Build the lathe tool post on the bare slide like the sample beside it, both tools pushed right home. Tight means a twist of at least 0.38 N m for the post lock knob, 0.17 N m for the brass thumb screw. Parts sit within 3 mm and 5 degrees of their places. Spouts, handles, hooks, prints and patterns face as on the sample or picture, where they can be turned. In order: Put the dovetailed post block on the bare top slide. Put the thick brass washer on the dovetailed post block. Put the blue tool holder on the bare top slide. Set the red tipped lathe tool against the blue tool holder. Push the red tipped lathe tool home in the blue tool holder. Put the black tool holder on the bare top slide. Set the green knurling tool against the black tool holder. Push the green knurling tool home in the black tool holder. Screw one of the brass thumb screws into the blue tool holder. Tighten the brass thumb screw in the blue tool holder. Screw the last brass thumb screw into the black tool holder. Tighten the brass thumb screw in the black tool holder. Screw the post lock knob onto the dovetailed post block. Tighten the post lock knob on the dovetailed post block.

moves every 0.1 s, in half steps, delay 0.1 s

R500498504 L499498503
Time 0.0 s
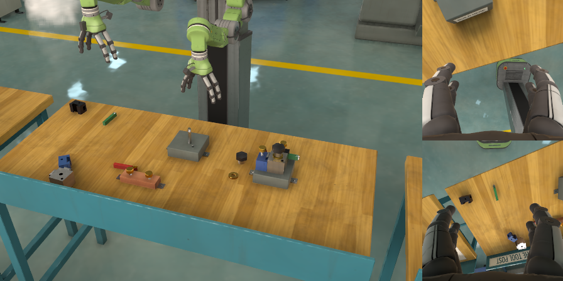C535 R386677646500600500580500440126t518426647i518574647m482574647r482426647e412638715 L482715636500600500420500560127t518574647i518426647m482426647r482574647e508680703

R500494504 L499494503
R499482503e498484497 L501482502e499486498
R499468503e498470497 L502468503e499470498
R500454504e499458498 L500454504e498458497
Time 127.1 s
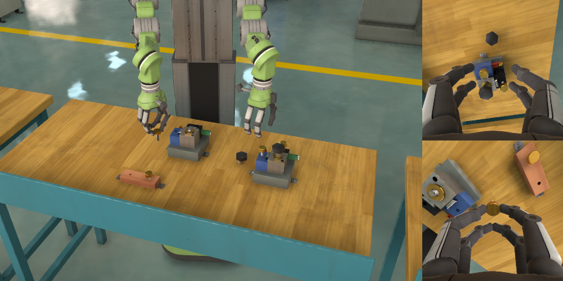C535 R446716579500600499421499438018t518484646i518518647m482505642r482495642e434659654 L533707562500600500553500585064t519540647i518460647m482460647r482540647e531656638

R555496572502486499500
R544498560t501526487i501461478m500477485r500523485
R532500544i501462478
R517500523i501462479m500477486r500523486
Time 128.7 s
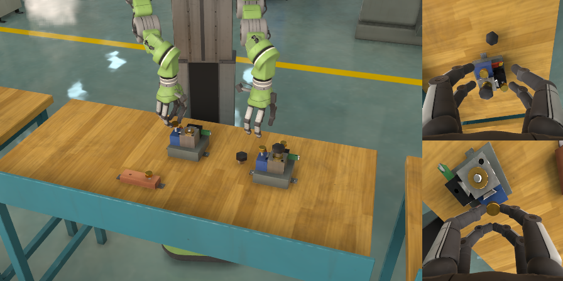C535 R457720594500600500427500432018t519484647i518517647m482505642r482495642e432662667 L533707562500600500553500585064t519540647i518460647m482460647r482540647e531656638

Rt499527487i502462479
Ri502463479
Ri502463479
Rt500526487i502463480
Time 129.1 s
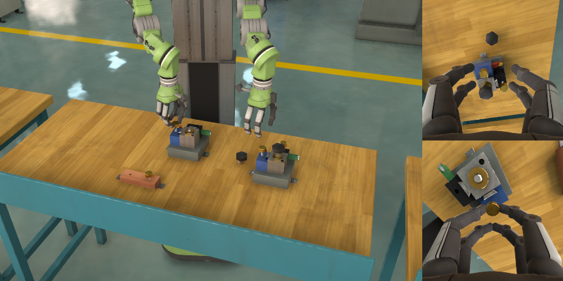C535 R458720594500600500427500432018t518484647i518517647m482505642r482495642e432662667 L533707562500600500553500585064t519540647i518460647m482460647r482540647e531656638

R500500504500520500500i502464480m500478486r500522487
R504500507500552500500i502464480m500478487
R510500508500582500500i502464480
R514500508500604500500i502464480
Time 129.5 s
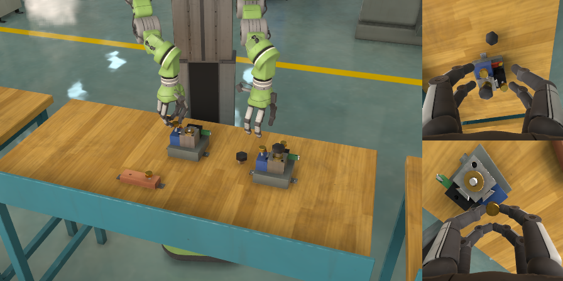C535 R458720595500600500412500452018t518483647i518517647m482505643r482495642e432663667 L533707562500600500553500585064t519540647i518460647m482460647r482540647e531656638

R517500504500616500500i502464480
R517500501500622500500i502464480
R517500497500622500500i502464480
R515500493500620500500i502464480
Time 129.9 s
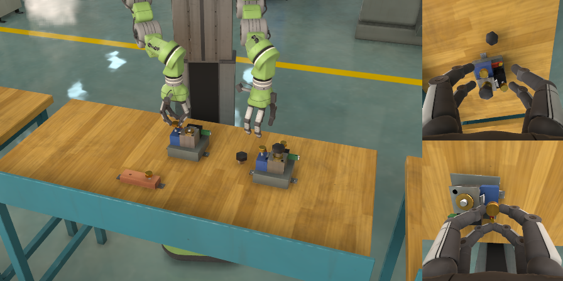C535 R462720595500600500403500523018t518484647i518517647m482505643r482495642e432667666 L533706562500600500553500585064t519540647i518460647m482460647r482540647e531656638

R512500490500620500500i502464480
R509500487500622500500i502464480
R506500487499622498500i502464480
R503500486499620498500i502464480
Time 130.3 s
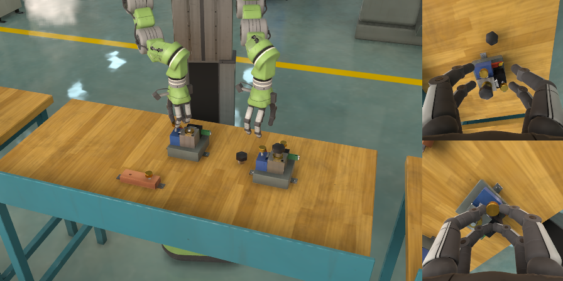C535 R465720592499600500466500594018t518484647i518517647m482505643r482495642e434672662 L533707562500600500553500585064t519540647i518460647m482460647r482540647e531656638

R498500485500620500500i502464480
R495500484500620500500i502464481
R492500486500620500500i502464481
R488500489500620500500i502464480
